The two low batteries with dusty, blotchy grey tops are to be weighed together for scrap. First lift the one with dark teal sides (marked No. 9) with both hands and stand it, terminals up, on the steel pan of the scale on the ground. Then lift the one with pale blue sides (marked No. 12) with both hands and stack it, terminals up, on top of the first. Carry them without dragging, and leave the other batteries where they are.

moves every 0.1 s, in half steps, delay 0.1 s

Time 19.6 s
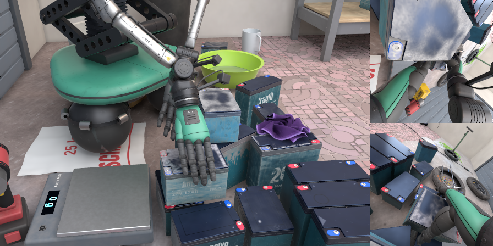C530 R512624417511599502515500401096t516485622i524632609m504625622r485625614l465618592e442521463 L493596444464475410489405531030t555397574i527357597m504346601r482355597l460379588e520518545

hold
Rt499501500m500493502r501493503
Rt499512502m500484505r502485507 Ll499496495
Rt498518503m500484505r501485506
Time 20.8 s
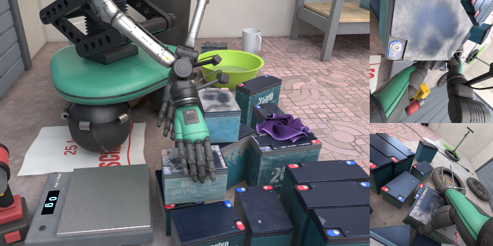C530 R512623417511599502516500401096t519503626i524632609m502611626r485611620l465618592e441521463 L493596444464475410489405531030t555397574i527357597m504346601r482355597l460379588e520518545

Rt483542493
Rt482542492r503486504
hold
R498498499
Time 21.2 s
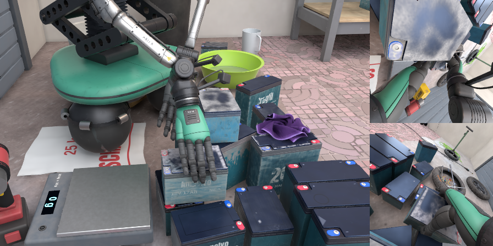C530 R512623417511599502515500401096t514504626i524632609m501612626r484612619l465618592e442521463 L493596444464475410489405531030t555397574i527357597m504346601r482355597l460379588e520518545

R497496498
R493496495500506500500
R490496493499516502500 Ll500498497
R487496491499520502500
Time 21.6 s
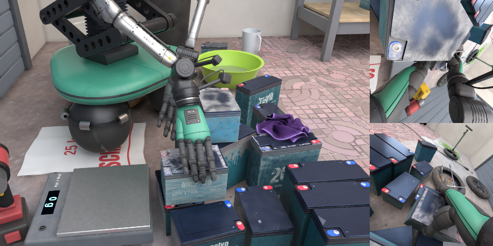C530 R513623417512599502512500401096t509504625i524632609m502613626r485614619l465618592e442521463 L493596444464475410489405531030t555397574i527357597m504346601r482355597l460379588e520518545

R484496491499522502500
R482496490499524502500
R481496489499526502500
R480496491499526502500t514539498 L499500492500498500500
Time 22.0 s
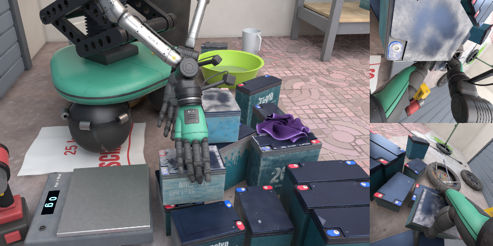C530 R512623416512599500499501400096t503503624i524632609m505612626r489615618l465618592e445521465 L493596444464475410489405531030t555397574i527357597m504346601r482355597l461379588e520518545

R481496492500528503500t518539498 L500500483502496501500
R483496493500528503500m498482503 L499500477502494501500
R486496495499530502500t514539497r496483505 L501502478503494500500
R488496496499530502500t511538497m497481503 L498504479504494501500
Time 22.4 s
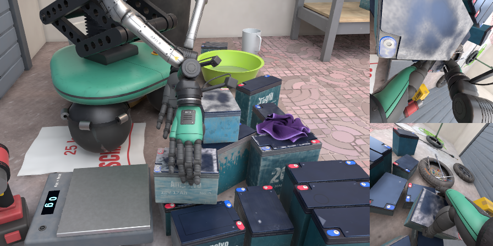C530 R509623414511599499483501401096t510503625i524632609m506612626r490614618l465618592e447521465 L493596441466476409489405530030t555397574i527357597m504346601r482355597l461379588e517518542

R490496498500530500500t507538497m498481503r497484505 L498504479503494502500
R496498499500522500500 L499504477502494501500
R500500503 L499502480502496501500
L499500487
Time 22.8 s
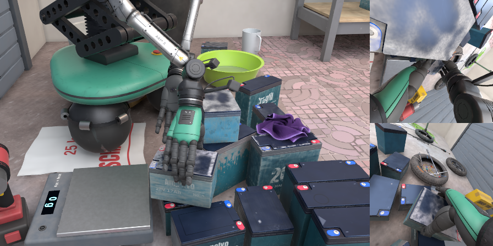C530 R508623413511599497470500405096t514503626i524632609m506612626r489613619l465618592e451520466 L493597437470477407488405528030t555397574i527357597m504346601r482355597l461379588e511517536

hold
hold
hold
R503498510 L497498490501498498500
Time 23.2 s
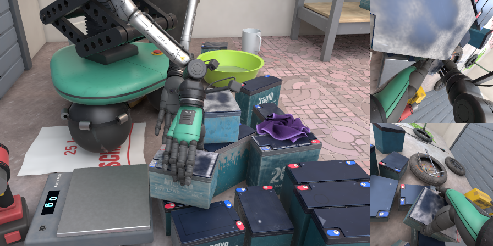C530 R508623413510599497469500405096t516504626i524632609m504613626r487613619l465618592e452520466 L493597435471477407489404527030t555397574i527357597m504346601r482355597l461379588e509516534

R508496513500506500500 L493496483504498498500
R510496517 L491494479506500499500
R512494518498506499500 L492494480506500499500
R513492519 L491492479
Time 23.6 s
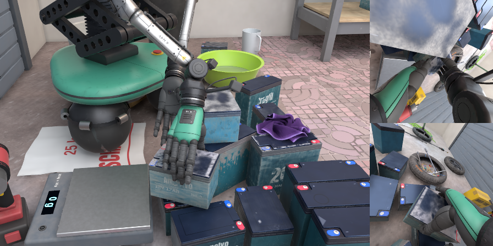C530 R508623414510599497467500405096t517506626i524632609m503614626r486614618l465618592e452520466 L492597432471480406488404524030t555397574i527357597m504346601r482355597l461379588e507515532

R515490520 L489490478503498500500m499501502
R514488522498506499500t498535496 L490486483498500499500m499502502
R511488520t496536495 L491482489494502501500
R509488519t495536495 L490480493489504502500m498504506
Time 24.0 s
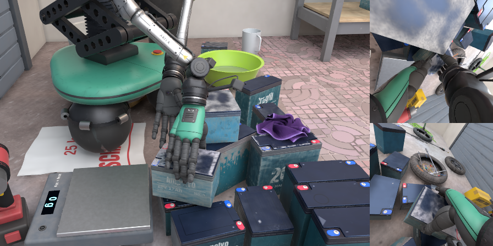C530 R510623416511599497468500405096t514508626i524632609m505616625r488617617l465618592e453520467 L491598429472486405486403519033t555397574i527357597m505342596r482355597l461379588e505513530

R509486519t495537494 L490476493486504502500m498507509
R508486520497510500500t496537494 L490474493486504502500m498508511
R506484519t498537495 L490472493486506502500m499507509
R506484519 L490468493483506503500m499507510
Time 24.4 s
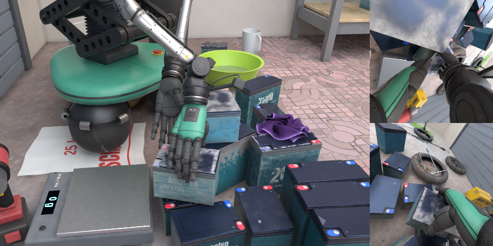C530 R511623416511599497468501405096t507508625i524632609m506617625r489619616l465618592e453520467 L490598429470486406486403518034t555397574i526355595m504341595r482355597l461379588e504513529

R506484519 L490466493482506502500i501502503m500509511
R506482519494512501500 L489466495480506501500i502503504m501510512
R506480516 L491466496i503505506m501512514l500501500
R506480516 L491466496479504502500i504506507m502512514
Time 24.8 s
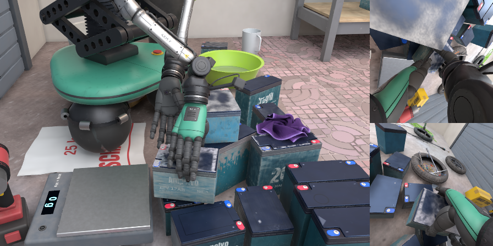C530 R511623417511599497468501405096t502508625i524632609m507617625r490620616l465618592e453520467 L489597428468486406485403519035t555397575i524353593m502340594r482355597l461379588e506513529

R507478515 L490464493479504502500m503512514
L490462490479506502500i505506508m504513515l499496495
R508476513493510503500 L490462490479506502500i505507508m504515517
R508476513 L489460492477506501500i506509510m504516518
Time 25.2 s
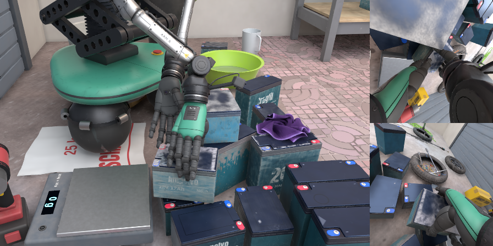C530 R511622417512599497467501406096t501508624i524632609m507617625r490620616l465618592e452521468 L488597429466485407486403521035t555397574i524353592m502340593r482355597l461381590e507514530

R510476514 L489460492i506510511m504517519
Li507510511m505518520
R508476513 L491460489480504501500m505520521
Li507511511m505520521
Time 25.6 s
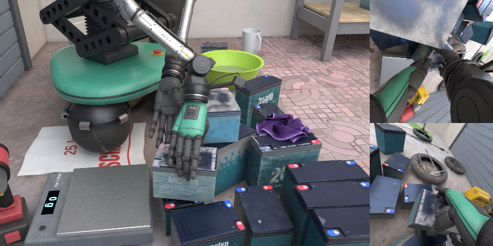C530 R511622417511599496467500405096t499508624i524632609m507616625r490620616l465618592e452521468 L488596429465483408486404523035t555397574i525353592m502341594r482355597l461379588e507514530

L491460489i507511512m505521521
Li508511512m506522522
Lm506523522
Li508512512m506524522
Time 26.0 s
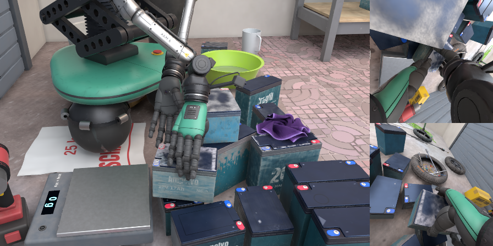C530 R511622417511599496468500405096t498508624i524632609m507616625r490621615l465618592e452521468 L488596429465483408487403522034t555397575i526354594m503342596r482355597l461379588e507514530

R508472513 L491456489i508513512m506525523
R508468513 L491450489i507513512m506526523
R508466513 L492448487i507512512m505526522
R508466513 L492450484i505512511m505525521
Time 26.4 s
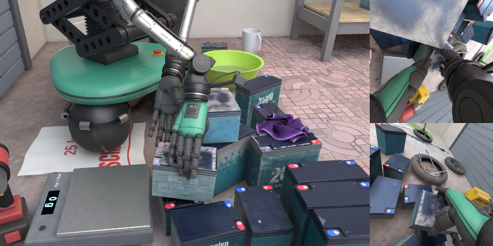C530 R511621417511599496468500405096t496508623i524632609m507616625r491621615l465618592e451521468 L488595430465484408487403522030t555397574i528357597m504346601r482355597l461379588e511515533

L492454484i505511510
Li505510509
R505476513
Li504508508
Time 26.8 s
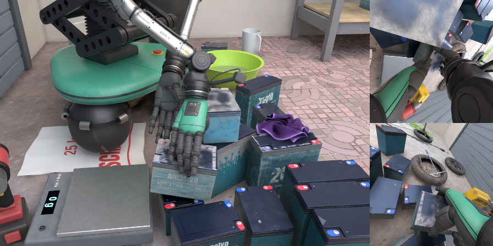C530 R511620417511599497468500405096t495508623i524632609m507616625r492621615l466618592e450521468 L488593430465484408487403522029t555397574i528359599m504348603r482355597l461379588e514516535

Li504508507
R508474513 Li503507507m506523518
R505470511494518501500 L492458487477504501500e493498493
R500464510494522501500 L491454491474506502500i503507506m506522518
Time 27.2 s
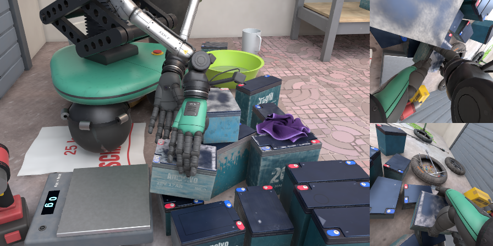C530 R511620417511599497468501405096t495508623i524632609m507616625r492621615l466618592e449521469 L488593430464483408487403522029t555397574i528358599m504348603r482355597l461379588e514516535

R494464508494528501500e501500508 L488454496474508502500i503507506
R490466508493532500500 L484458499474508502500m507521517
R488468506493536500500 L482462497473508503500i502505505l500501500
R490468508494536501500 L481464499473508503500i500504504
